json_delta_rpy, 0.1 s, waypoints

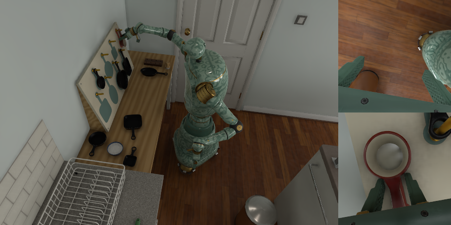R 631 -542 1134, 81 -25 -53, 30 95 0, 38. L 159 457 696, 2 -1 -100, -24 -97 0, 110. Base. Camera 543 1344 2218, -13 -67 -73, -99 15 4

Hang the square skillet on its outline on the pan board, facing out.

{"right": {"position": {"x": -27.0, "y": 8.0, "z": 13.9}, "rotation": {"roll": -0.3, "pitch": -0.3, "yaw": -0.1}}, "left": {"position": {"x": 0.2, "y": 0.3, "z": -0.2}}, "base": {"forward": -0.1, "left": 0.1, "turn_left": 0.0}}
